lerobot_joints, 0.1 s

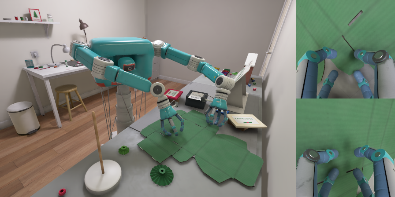R joints 88 4 -89 43 -106 47 -92, 633 71 30, 49 22 -85, 83 -42 37, 41, tips 0 -26 122, 28 0 123, 0 29 123, -26 0 122. L joints 67 45 -59 49 -83 64 -152, 654 297 30, 26 -37 -89, -93 -34 -13, 44, tips 0 28 123, 28 0 123, 0 -29 123, -30 0 123. Torso joints 384. Base. Camera 1085 -283 464, -82 38 -43, 42 91 2
{"right_j1.pos": 88.2, "right_j2.pos": 4.4, "right_j3.pos": -89.3, "right_j4.pos": 42.9, "right_j5.pos": -106.0, "right_j6.pos": 47.4, "right_j7.pos": -92.2, "right_grip.pos": 32, "right_thumb_x.pos": 0.0, "right_thumb_y.pos": -25.6, "right_thumb_z.pos": 122.3, "right_index_x.pos": 28.5, "right_index_y.pos": 0.0, "right_index_z.pos": 122.9, "right_middle_x.pos": 0.0, "right_middle_y.pos": 28.5, "right_middle_z.pos": 123.1, "right_ring_x.pos": -26.4, "right_ring_y.pos": 0.0, "right_ring_z.pos": 122.5, "left_j1.pos": 66.8, "left_j2.pos": 44.7, "left_j3.pos": -59.0, "left_j4.pos": 49.1, "left_j5.pos": -83.4, "left_j6.pos": 63.5, "left_j7.pos": -151.6, "left_grip.pos": 35, "left_thumb_x.pos": 0.0, "left_thumb_y.pos": 28.5, "left_thumb_z.pos": 123.2, "left_index_x.pos": 28.5, "left_index_y.pos": 0.0, "left_index_z.pos": 123.0, "left_middle_x.pos": 0.0, "left_middle_y.pos": -28.5, "left_middle_z.pos": 123.0, "left_ring_x.pos": -29.9, "left_ring_y.pos": 0.0, "left_ring_z.pos": 123.3, "t1.pos": 384.3, "forward.pos": 0.0, "left.pos": 0.0, "turn_left.pos": 0.0}

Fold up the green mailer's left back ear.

{"right_j1.pos": 87.5, "right_j2.pos": 3.5, "right_j3.pos": -89.5, "right_j4.pos": 41.3, "right_j5.pos": -106.0, "right_j6.pos": 46.8, "right_j7.pos": -92.9, "right_grip.pos": 39, "right_thumb_x.pos": 0.0, "right_thumb_y.pos": -34.6, "right_thumb_z.pos": 125.3, "right_index_x.pos": 28.8, "right_index_y.pos": 0.0, "right_index_z.pos": 123.0, "right_middle_x.pos": 0.0, "right_middle_y.pos": 28.4, "right_middle_z.pos": 123.2, "right_ring_x.pos": -32.4, "right_ring_y.pos": 0.0, "right_ring_z.pos": 124.4, "left_j1.pos": 67.3, "left_j2.pos": 44.1, "left_j3.pos": -59.0, "left_j4.pos": 48.4, "left_j5.pos": -83.3, "left_j6.pos": 63.7, "left_j7.pos": -151.7, "left_grip.pos": 35, "left_thumb_x.pos": 0.0, "left_thumb_y.pos": 28.4, "left_thumb_z.pos": 123.2, "left_index_x.pos": 28.2, "left_index_y.pos": 0.0, "left_index_z.pos": 123.6, "left_middle_x.pos": 0.0, "left_middle_y.pos": -28.7, "left_middle_z.pos": 122.9, "left_ring_x.pos": -29.1, "left_ring_y.pos": 0.0, "left_ring_z.pos": 123.2, "t1.pos": 383.9, "forward.pos": 0.0, "left.pos": 0.0, "turn_left.pos": 0.0}
